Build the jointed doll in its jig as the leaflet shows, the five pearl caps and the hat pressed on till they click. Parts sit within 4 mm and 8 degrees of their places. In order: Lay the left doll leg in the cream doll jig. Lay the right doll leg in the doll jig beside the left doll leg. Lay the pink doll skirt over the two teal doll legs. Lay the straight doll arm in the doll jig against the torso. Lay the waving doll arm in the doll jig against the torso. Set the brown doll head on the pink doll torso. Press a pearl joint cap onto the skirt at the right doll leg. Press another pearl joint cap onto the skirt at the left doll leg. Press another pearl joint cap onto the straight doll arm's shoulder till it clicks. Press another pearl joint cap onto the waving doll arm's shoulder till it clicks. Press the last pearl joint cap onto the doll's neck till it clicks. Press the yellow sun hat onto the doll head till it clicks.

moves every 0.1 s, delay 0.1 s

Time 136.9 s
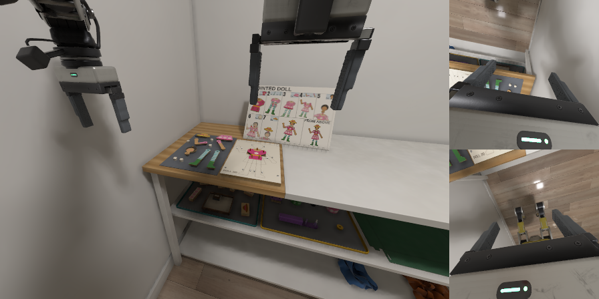C528 R527513313500600500595500469110e560473251 L430532340500600500405500531110e468472279 E518528

hold
R500498500 L500498500
R500494500e500494500 L500494500e500494500
R500489500e500488500 L500489500e500488500
R500483500e500482500 L500483500e500482500
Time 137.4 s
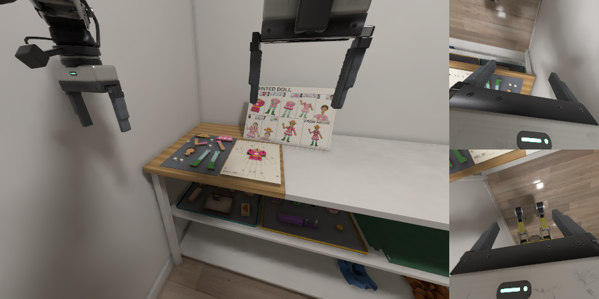C528 R527513313500600500595500469110e560473251 L430532340500600500405500531110e468472279 E518528

R500479500e500480500 L500479500e500480500
R500474500e499479501 L500474500e500479500
R500475500e499479501 L500475500e500479500
R500478500e500479500 L500478500e500479500
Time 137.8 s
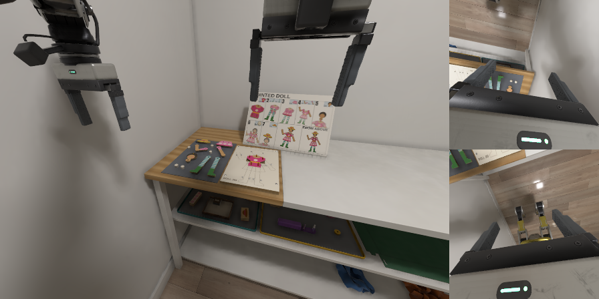C528 R527511313500600500595500469110e560474251 L430531340500600500405500531110e468474279 E518528

R500480500e500479500 L500480500e500479500
R500479500e500479500 L500479500e500479500
R500478500e500479500 L500478500e500479500
R500478500e500479500 L500478500e500479500
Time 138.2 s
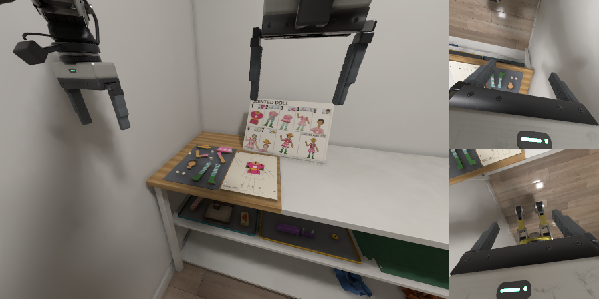C528 R527511313500600500595500469110e559474251 L430530340500600500405500531110e468474279 E518528

R500480500e500479500 L500480500e500479500
R500481500e500479500 L500481500e500479500
R500480500e500479500 L500480500e500479500
R500479500e500479500 L500479500e500479500
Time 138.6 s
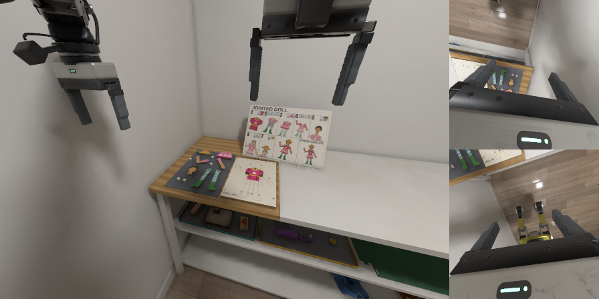C528 R527511313500600500595500469110e559473251 L430531340500600500405500531110e468472279 E518528

R500479500e500479500 L500479500e500479500
R500479500e500479500 L500479500e500479500
R500480500e500479500 L500480500e500479500
R500480500e500479500 L500480500e500479500
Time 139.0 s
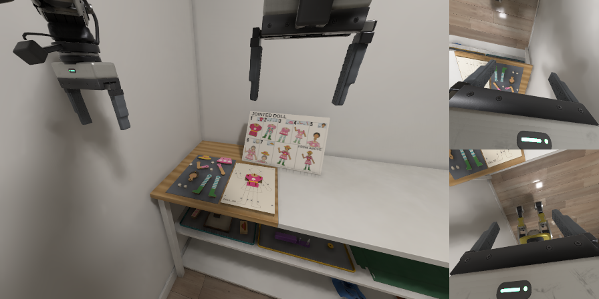C528 R527511313500600500595500469110e559473251 L430531340500600500405500531110e468472279 E518528

R500480500e500479500 L500480500e500479500
R500483500e501479500 L500483500e500479501
R500488500e502482500 L500489500e501483501
R500494500e501490500 L500495500e501491501
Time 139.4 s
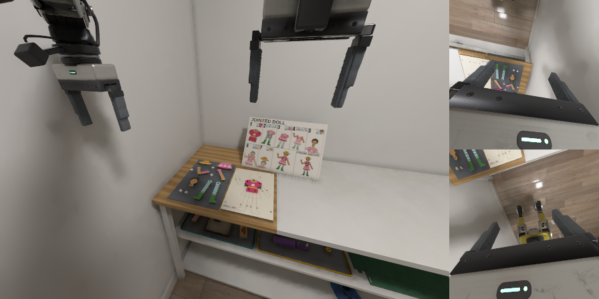C528 R527512313500600500595500469110e560474251 L430532340500600500405500531110e468473279 E518528

hold
hold
hold
hold
L500499500
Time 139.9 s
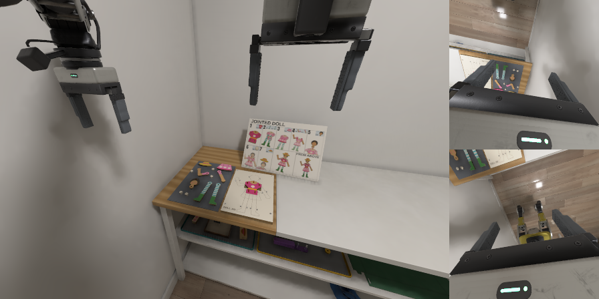C528 R527513313500600500595500469110e560473251 L430533340500600500405500531110e468473279 E518528

B504500497
B514500491
B526500483
B538499476
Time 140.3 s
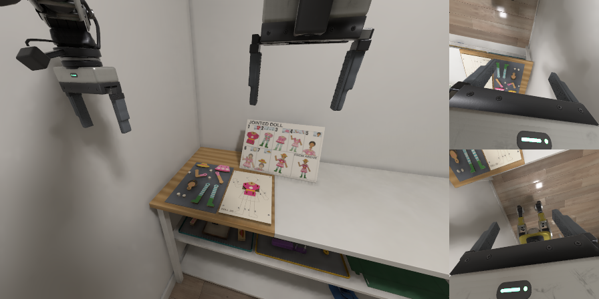C528 R527513313500600501595500469110e560473251 L430532340500600500405500531110e469473280 E518528

R502501503 L502501503 B548498469
B556498464
B562498460
B565498458
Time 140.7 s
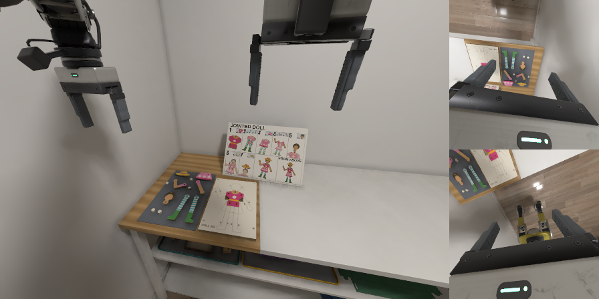C528 R527513313500600500595500469110e560473251 L430532340500600500405500531110e469473279 E518528

B565498458
R501500499 B563497459
B558497462
B551498466
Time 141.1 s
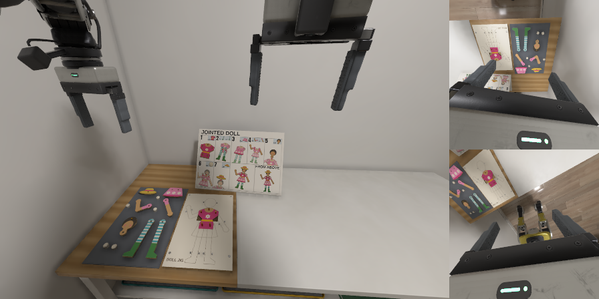C528 R527513313500600500595500469110e560473250 L430532340500600500405500531110e468473279 E518528

B542499472
B532500479
B520500487
R498499499 L499499498 B508500494
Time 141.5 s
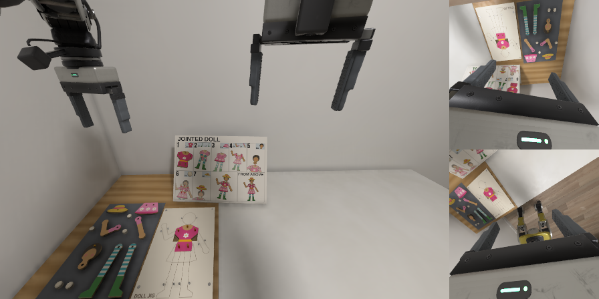C528 R527513313500600500595500469110e560473249 L430532340500600500405500531110e468473277 E518528

hold
hold
hold
hold
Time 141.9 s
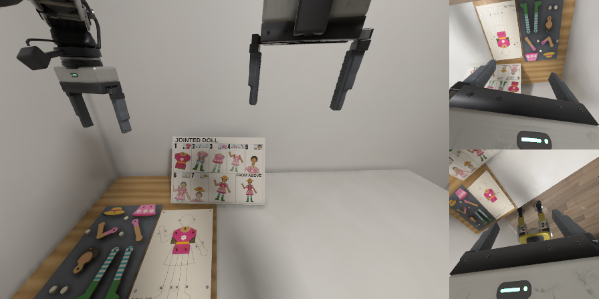C528 R526513313500600500595500469110e560473251 L430532340500600500405500531110e469473279 E518528

hold
hold
E502502
E515517
E534538
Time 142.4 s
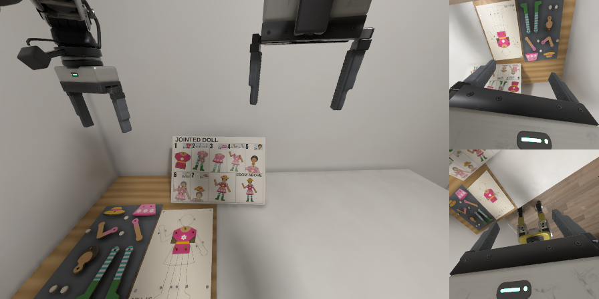C529 R528513313500600500595500468110e560473250 L432532341500600500405500532110e469472280 E518529

E547554
E543549
hold
hold
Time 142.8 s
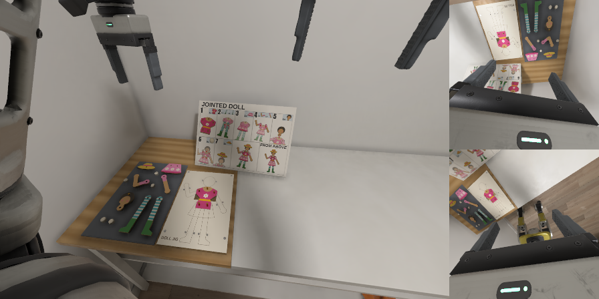C540 R542508308500600500588500452110e563468241 L453527353500600500412500548110e479468286 E528540

hold
hold
hold
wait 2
L498506499500503500460
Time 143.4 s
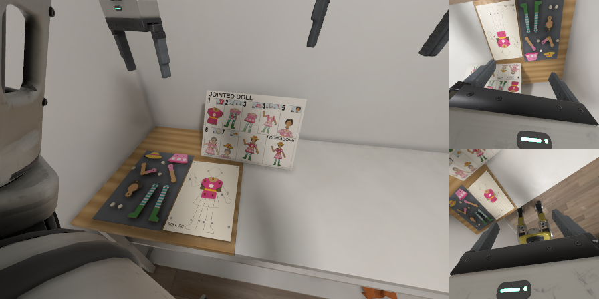C541 R543508308500600500587500451110e564468240 L454527354500600500413500550110e480467286 E529541

L497512497500507500460
L494520495500513500460
L492526493500520500460e502501501
L491532492500527500500e501501502
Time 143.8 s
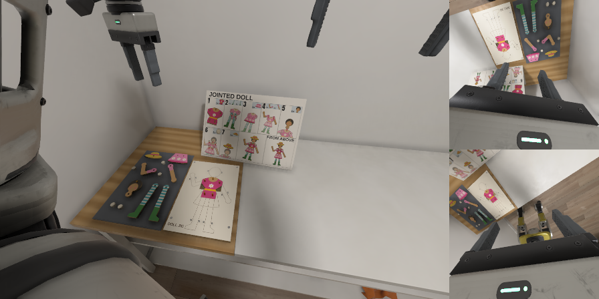C541 R543508308500600500587500451110e564468240 L452535352500600500424500565031e480467286 E529541

L490535491500532500500e500502504
L490535491500535500500e498502505
L490534491500537500500e496502507
L491533492500538500500e496502508
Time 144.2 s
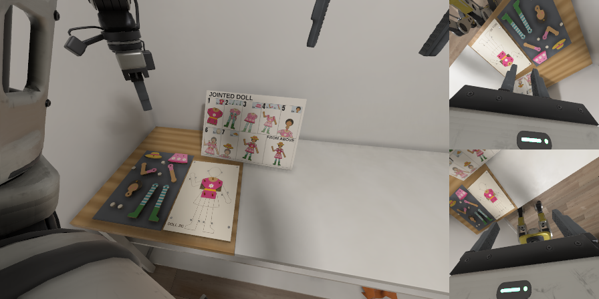C541 R543508308500600500587500451110e564468240 L448550348501600500465501594030e478468289 E529541

L490532492500538501500e498504510
L491530492500538501500e496504510
L492529493500538500500e494504511
L491529493500538500500e491503512
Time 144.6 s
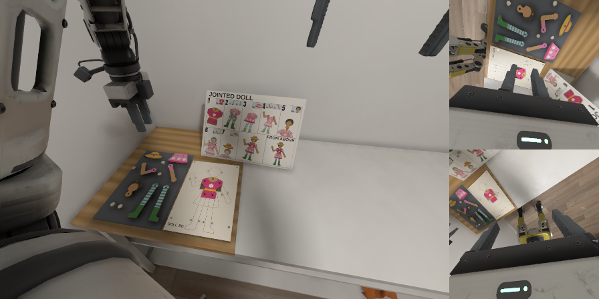C541 R543508308500600500587500451110e564468240 L444563345500600500521500598030e476470293 E529541

L491530492500538500500e488503513
L491530492500539500500e480501512
L491530493500539500500
L491530493500538500500
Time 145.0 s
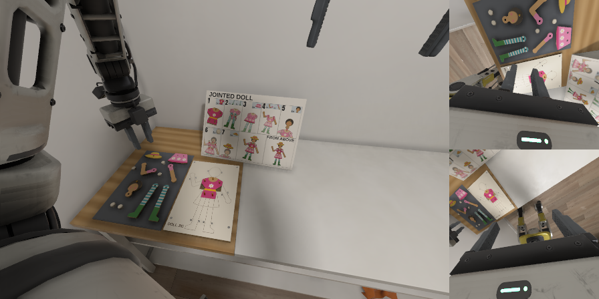C541 R543508308500600500587500451110e564468240 L440577341500600499571500571030e468470299 E529541

L491531492501538500500
L491533491501538500500
L490534491500538500500
L489539491500538500500
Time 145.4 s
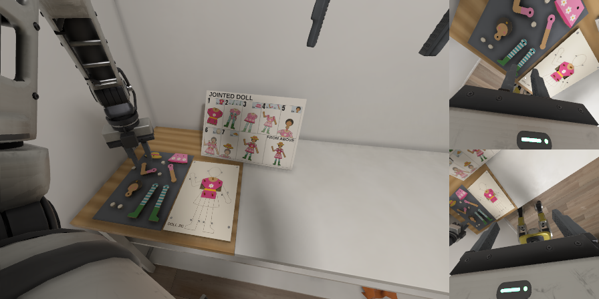C541 R543508308500600500587500451110e564468240 L437589338500600500596500529030e457472304 E529541

L489543491500536500500
L489546490500528500500
L491545492500519500500e476533524
L495534495500510500500e496528521
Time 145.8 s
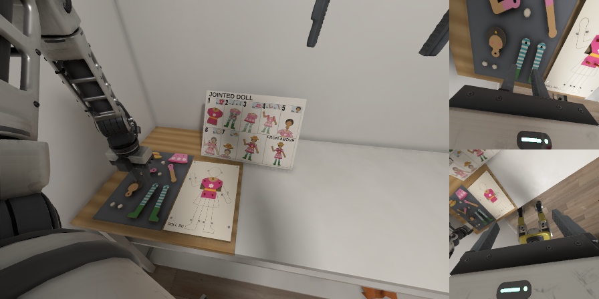C541 R543508308500600500587500451110e564468240 L432610334500600500598500479030e439486316 E529541

L497521497e513519516
L499514499e519515513
L499513499e519515512
L499513500e519516511
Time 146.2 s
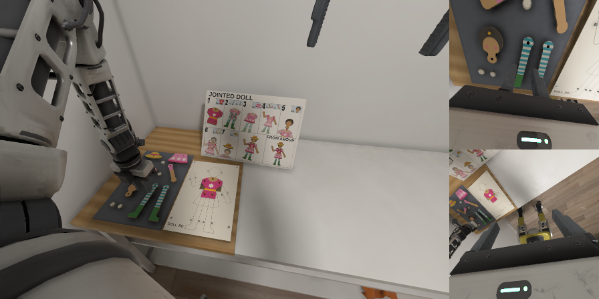C541 R543508308500600500587500451110e564468240 L430618333500600499597500477030e446494322 E529541

L499513500e520517510
L500510501e517514508
L500505501e509507504
Le502502501
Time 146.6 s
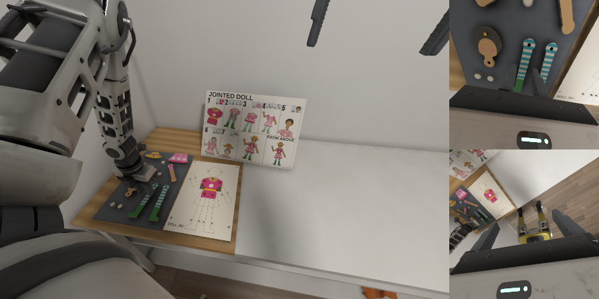C541 R543508308500600500587500451110e564468240 L430622333500600500597500477030e453499326 E529541

hold
hold
L500502500
L500504500
L500507501e502506503
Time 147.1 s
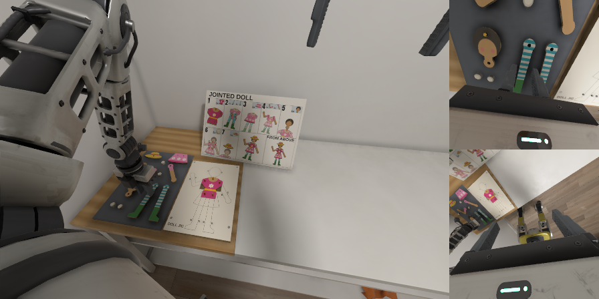C541 R543508308500600500587500451110e564468240 L430623333500600500597500477030e452499326 E529541

L500509501e509511505
L500509501e511513505
L500508500e510512504
L500507500e507509503
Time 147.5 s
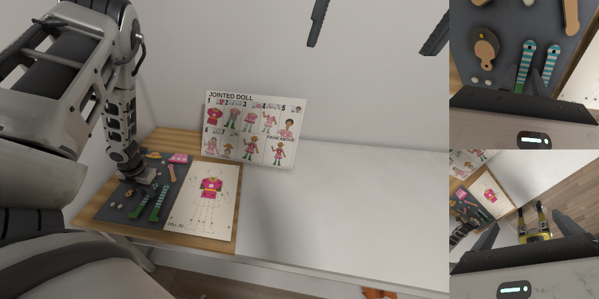C541 R543508308500600500587500451110e564468240 L430626333500600500597500477030e455503327 E529541

L500504500e504506502
L500502500e502502501
hold
hold
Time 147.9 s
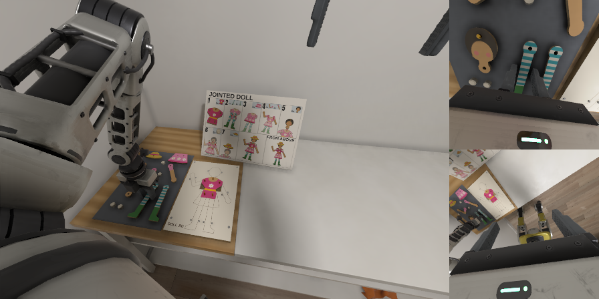C541 R543508308500600500587500451110e564468240 L430628333500600500597500477030e457506328 E529541

L500500500500500500479
hold
hold
hold
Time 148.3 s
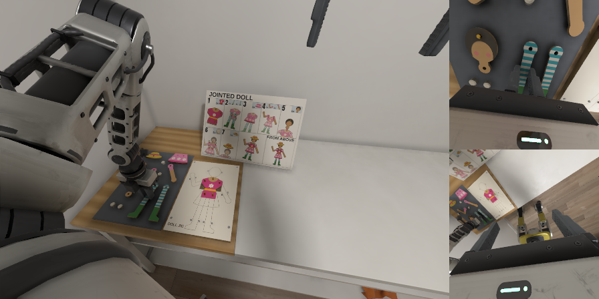C541 R543508308500600500587500451110e564468240 L430628333500600500597500477017e457506328 E529541

L500499500
L500494500e509498499
L500486500e518494496
L500475500e520485492
L500465500e519476487
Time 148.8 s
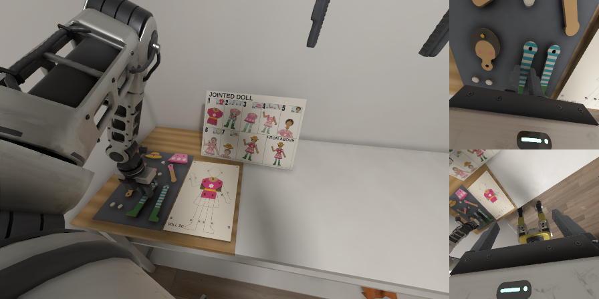C541 R543508308500600500587500451110e564468240 L430622333500600500597500477017e463503326 E529541

L500460500
L500461499
L500466500
L500473500
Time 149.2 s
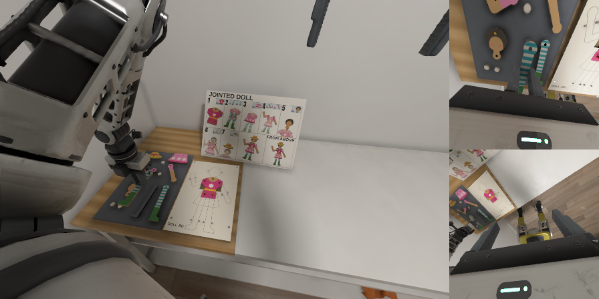C541 R543508308500600500587500451110e564468240 L430606333500600500597500477017e470492319 E529541

L500482500500500500500
L500488500
hold
hold
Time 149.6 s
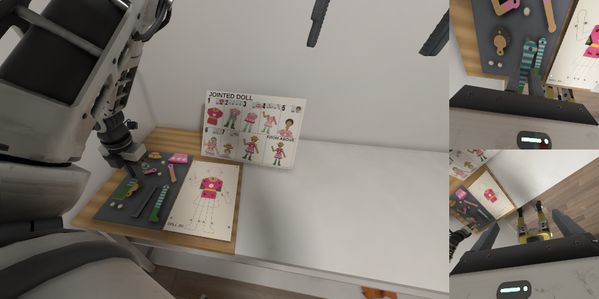C541 R543508308500600500587500451110e564468240 L430600333500600500597500477017e473489316 E529541

L500500500
hold
B499500499
B496500491
B491500476
B485501459
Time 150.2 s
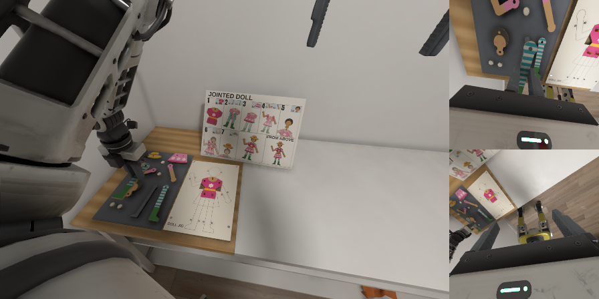C541 R543508308500600500587500451110e564468238 L430600333500600500597500477017e474489316 E529541

R501500498 L501499500 B479501446
L501500500 B476501436
B475501432
R501499500 B475502433
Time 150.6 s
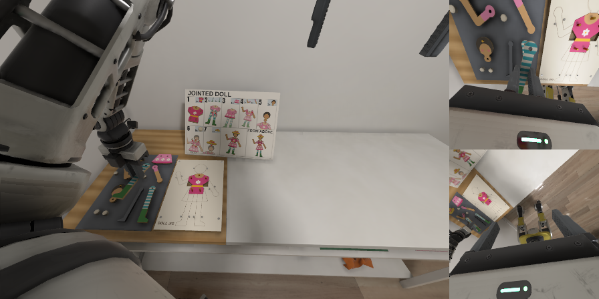C541 R544508308500600500587500451110e564468240 L431600334500600500597500477017e473489316 E529541

B477502440
R499500500 B481501450
B487500464
B494500481
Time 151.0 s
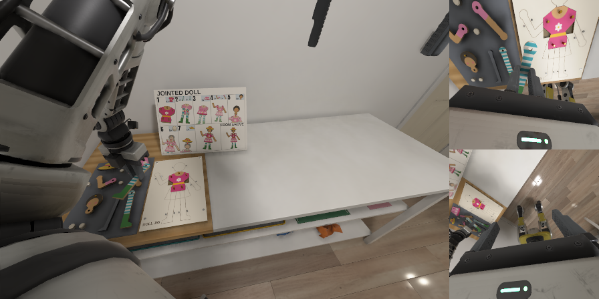C541 R544508308500600500587500451110e564468239 L431600334500600500597500477017e474489316 E529541

R499500502 L499500500
hold
hold
hold
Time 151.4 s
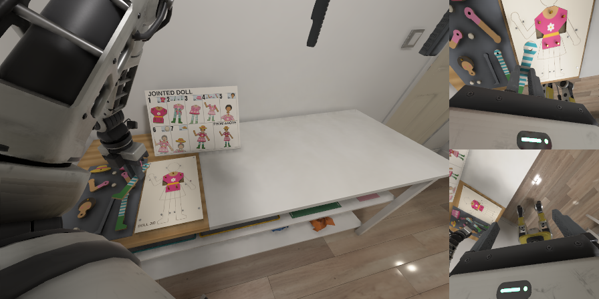C541 R543508308500600500587500451110e564468240 L430600333500600500597500477017e473489316 E529541

hold
hold
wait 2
L501500500
L505502499500498500500
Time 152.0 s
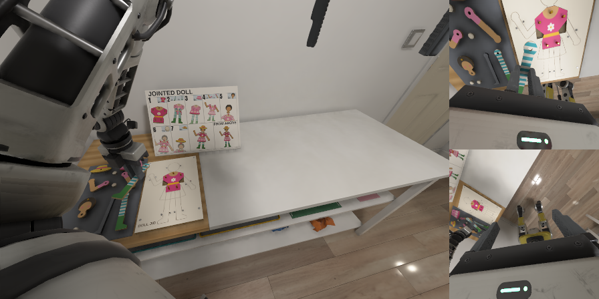C541 R543508308500600500587500451110e564468240 L430600333500600500597500477017e473489316 E529541

L511506497500496500500
L520511495500491500500
L528515494500486500500
L533523494500481500500e526517499
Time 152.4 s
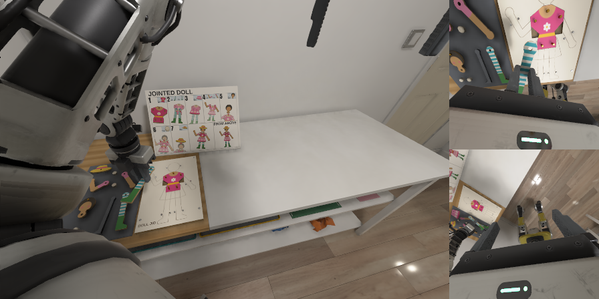C541 R543508308500600500587500451110e564468240 L438604332500600500599500489017e478491316 E529541

L532530493500478500500e536531501
L524533494500482500500e536540502
L514530497500490500500e528539502
L506523499500496499500e513528504
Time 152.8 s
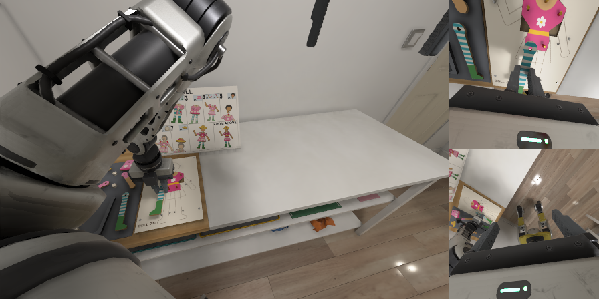C541 R543508308500600500587500451110e563468240 L449617329500600500599500514017e492506316 E529541

L502515500
L500507500
hold
hold
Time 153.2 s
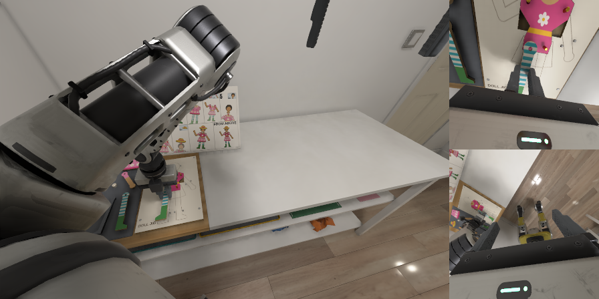C541 R543508308500600500587500451110e564468240 L449621329501600500599500515017e493510317 E529541

L500500501
L500502501
L499504501500499501500e505508499
L499505501e508512498
L500505501500500500500e508512498
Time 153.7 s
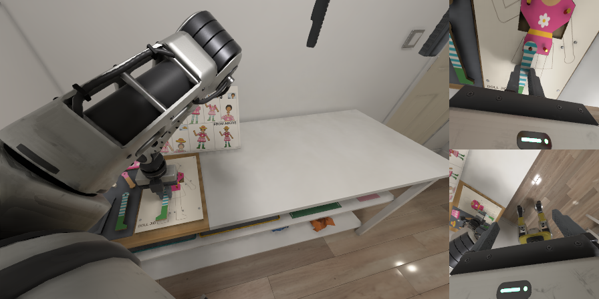C541 R543508308500600500587500451110e564468240 L449623329500600500599500516017e493511317 E529541

L500505500
L500506500
L500508500
L500508500
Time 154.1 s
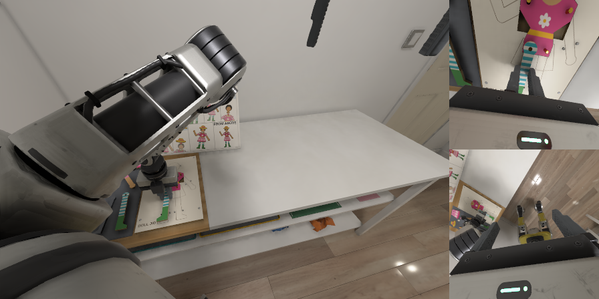C541 R543508308500600500587500451110e564468240 L449625330500600500599500516017e495516317 E529541

L500506499
L500505500
hold
hold
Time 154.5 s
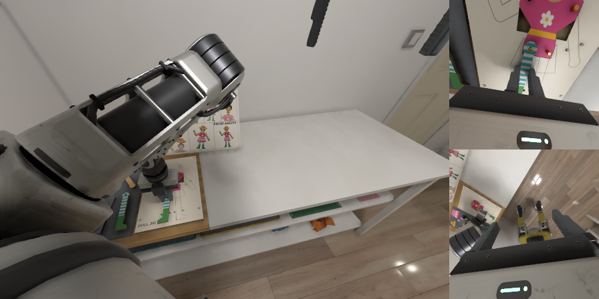C541 R543508308500600500587500451110e564468240 L449627329500600499599500516017e495518318 E529541

hold
L500501500501500500510
L500501500501500500509
hold
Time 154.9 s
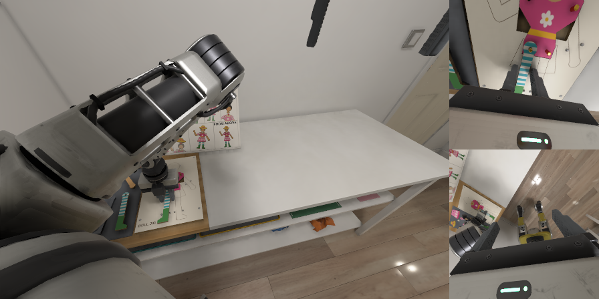C541 R543508308500600500587500451110e564468240 L449627329500600499599500516027e495518318 E529541

hold
L500497500
L500491500
L495482499
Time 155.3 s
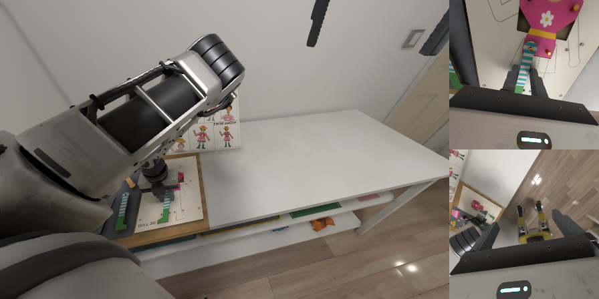C541 R543508308500600500587500451110e564468240 L449626329500600500599500516026e495518318 E529541

L488474498500499500500
L473477495500498500500
L454488492500496500500e468496519
L443496490500495500500e457505525
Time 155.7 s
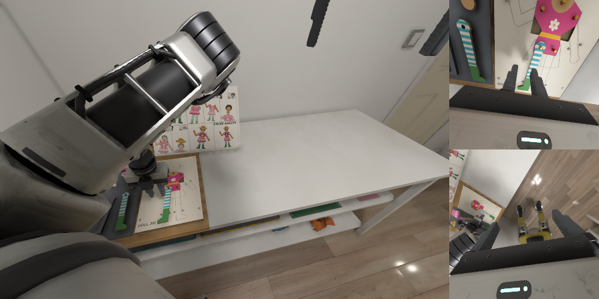C541 R543508308500600500587500451110e563468240 L437617328500600500598500519026e488512321 E529541

L441500490500495500500e454510524
L449503491500496500500e458513519
L460507492500497500500e465514514
L473511495e475514509
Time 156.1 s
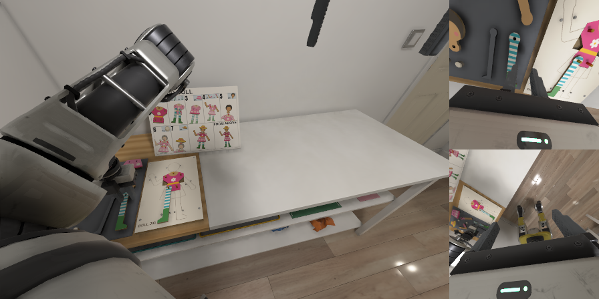C541 R543508308500600500587500451110e564468240 L416618324501600500597499525026e470517329 E529541

L487513498500499501500e486512505
L496511499
hold
hold
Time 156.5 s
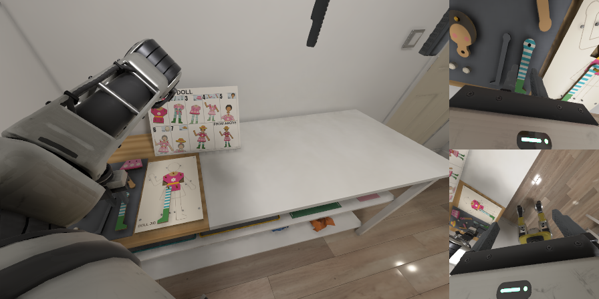C541 R543508308500600500587500451110e564468240 L412622323500600500597500526026e466520331 E529541

hold
L500501501500500500504
L500504501
L500507500
L499509500
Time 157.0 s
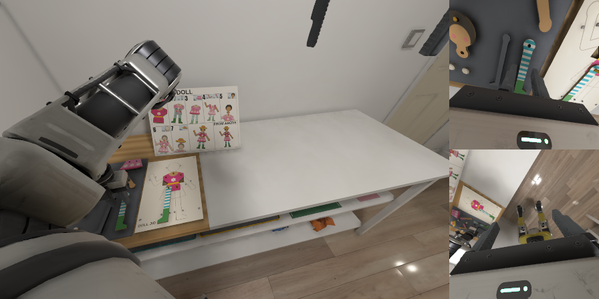C541 R543508308500600500587500451110e564468240 L412624323500600500597500526030e466522331 E529541

L499509501
L500509501
L500507500
L500504500
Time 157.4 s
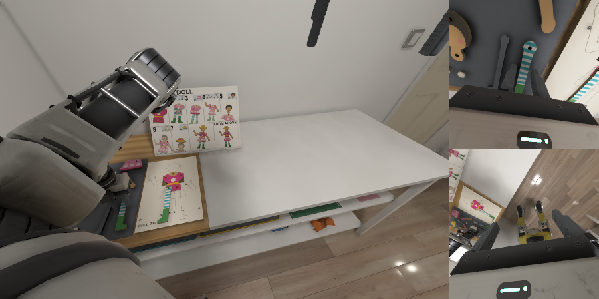C541 R543508308500600500587500451110e564468240 L412627324500600500597500526030e465524331 E529541

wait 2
L500500500
hold
L500500500500500500479
hold
